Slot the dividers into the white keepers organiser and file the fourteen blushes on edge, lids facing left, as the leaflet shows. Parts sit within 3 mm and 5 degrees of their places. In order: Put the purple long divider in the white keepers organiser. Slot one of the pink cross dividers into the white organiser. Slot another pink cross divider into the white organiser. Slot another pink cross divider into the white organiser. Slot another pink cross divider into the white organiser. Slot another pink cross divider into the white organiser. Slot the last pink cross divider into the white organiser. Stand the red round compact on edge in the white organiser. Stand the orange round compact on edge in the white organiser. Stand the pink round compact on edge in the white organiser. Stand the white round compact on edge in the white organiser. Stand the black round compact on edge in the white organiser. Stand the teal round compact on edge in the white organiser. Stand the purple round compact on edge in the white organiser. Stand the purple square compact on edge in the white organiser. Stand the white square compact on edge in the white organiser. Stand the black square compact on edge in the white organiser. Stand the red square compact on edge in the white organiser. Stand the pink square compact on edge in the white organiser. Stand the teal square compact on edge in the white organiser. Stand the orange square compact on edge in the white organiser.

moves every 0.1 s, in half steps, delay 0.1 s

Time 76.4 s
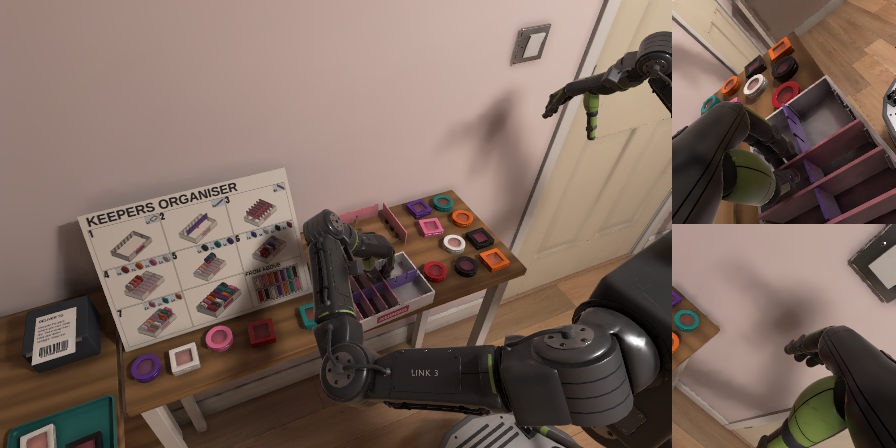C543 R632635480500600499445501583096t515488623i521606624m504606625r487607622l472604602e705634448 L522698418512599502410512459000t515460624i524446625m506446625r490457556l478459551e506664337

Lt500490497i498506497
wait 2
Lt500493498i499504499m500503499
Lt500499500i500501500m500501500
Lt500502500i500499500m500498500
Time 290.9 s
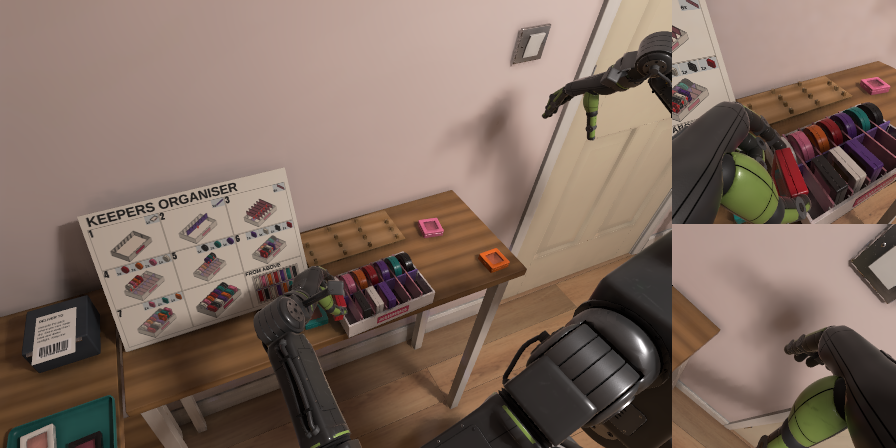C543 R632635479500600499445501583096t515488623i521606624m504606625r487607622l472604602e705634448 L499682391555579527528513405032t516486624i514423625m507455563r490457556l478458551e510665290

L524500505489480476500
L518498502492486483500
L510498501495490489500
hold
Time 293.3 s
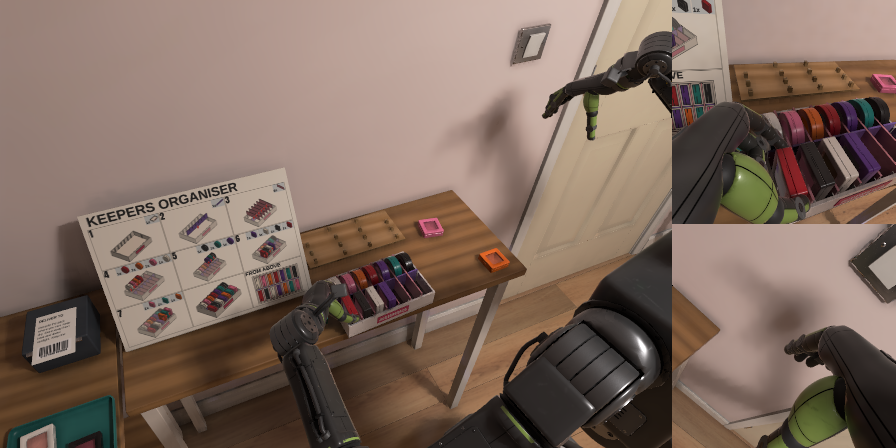C543 R632635479500600499445501583096t515488623i521606624m504606625r487607622l472604602e705634448 L503694393563572528539501408033t515486624i516422626m507455563r490457556l478458551e513669289

Lt500503500i500497500
Lt500503500i500497500
hold
Lt500501500i500498500m500500501
L500492500m500501505r500501502l500501501
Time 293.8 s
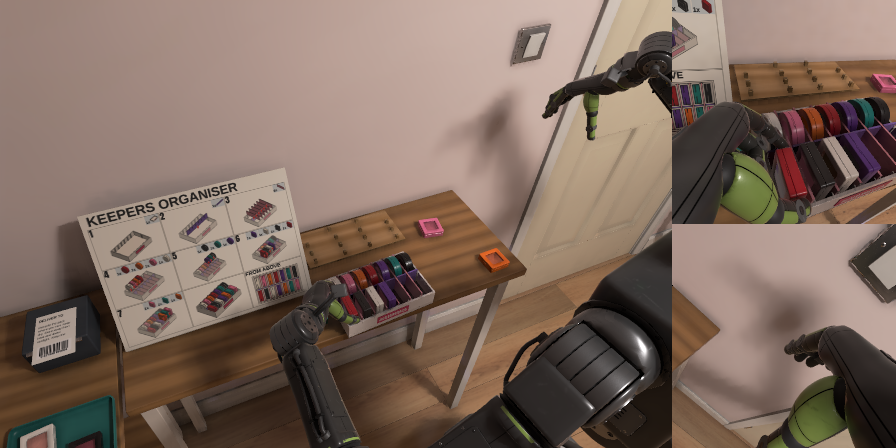C543 R632635479500600499445501583096t515488623i521606624m504606625r487607622l472604602e705634448 L503694393563572528539501408038t515490624i516419626m507455563r490457556l478458551e513669289

L500482500t500499500m500502507r500502506l501502505
L502462502502500502500m500502508r500502504l500502504
L505450507503504504500t499500500i499499500m500500506r500502506l501501506
L514460516506512513500t500501500r500501505
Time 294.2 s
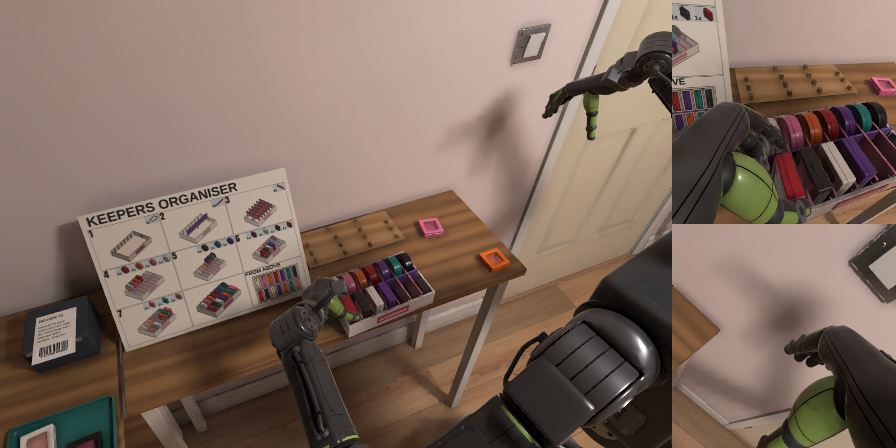C543 R632635479500600499445501583096t515488623i521606624m504606625r487607622l472604602e705634448 L503690394563572528540501408037t515489624i516418626m507457570r490459560l478460555e512667289

L525476525511520522500i499498500m500499502l501501504
L534484535515524524500r500500502l500500502
L537486537515524526500t500501500i500498500r500500501l500500501
L539488539515522526500r500500501
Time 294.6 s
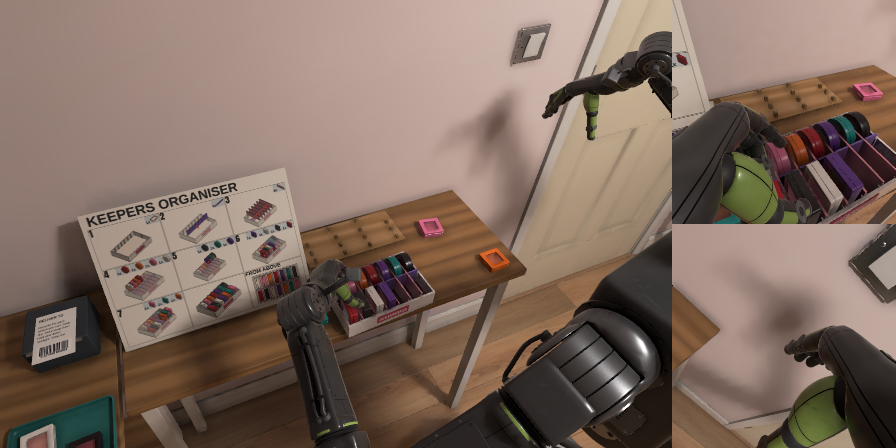C543 R632635479500600499445501583096t515488623i521606624m504606625r487607622l472604602e705634448 L508684399556578526526513404039t515490624i515416626m507456573r490460565l479461559e510668294

L539488538515522526500t500502500
L539488538515524526500i500499500
L539488538515524526500t500502500i500498500
L539488538515522526500
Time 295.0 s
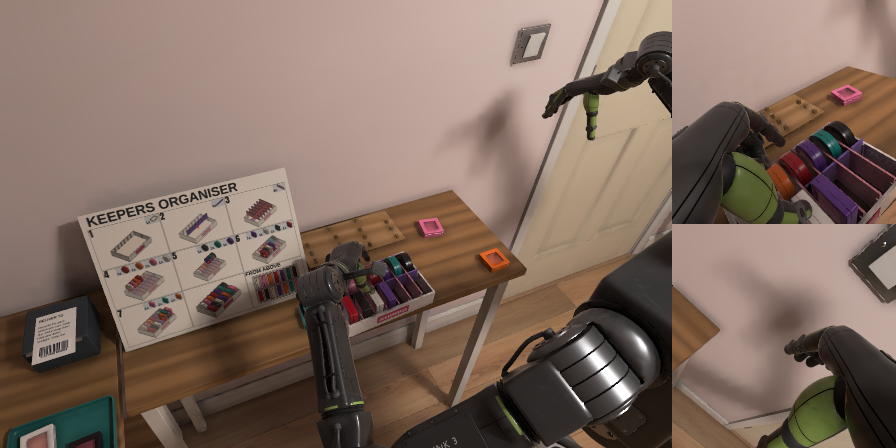C543 R632635479500600499445501583096t515488623i521606624m504606625r487607622l472604602e705634448 L515682408544586526505526404041t515492624i515415626m507456574r490460566l479461560e510671303

L539490538515522526500t500502500
L539492538515524526500t500501500
L538494535513524526500t500502500i500499500
L538498535513524524500t500501500
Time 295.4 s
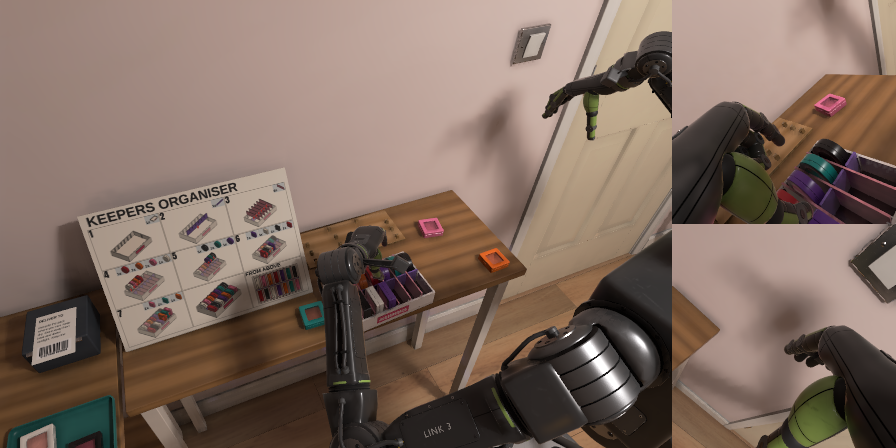C543 R632635480500600499445501583096t515488623i521606624m504606625r487607622l472604602e705634448 L523680417531591528482535408043t515493624i515413626m507456574r490460566l479461560e510673312

L540500536515524524500t500501500i500499500
L540500536515522526500
L538502535515522526500
L537506537515524526500
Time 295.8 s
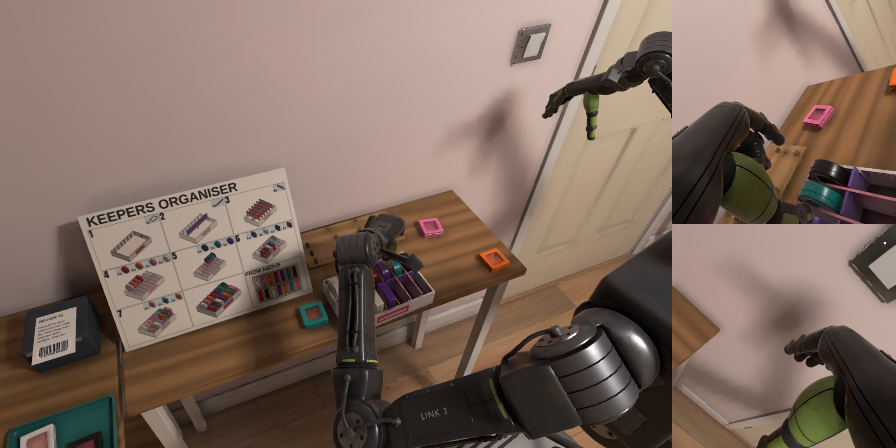C543 R632635480500600499445501583096t515488623i521606624m504606625r487607622l472604602e705634448 L531681426518593533459538417045t515494624i515412626m507456574r490460566l479461560e511675322

L537508537515524526500
L538510535515524526500
L538510535515522526500
L538512535515522526500
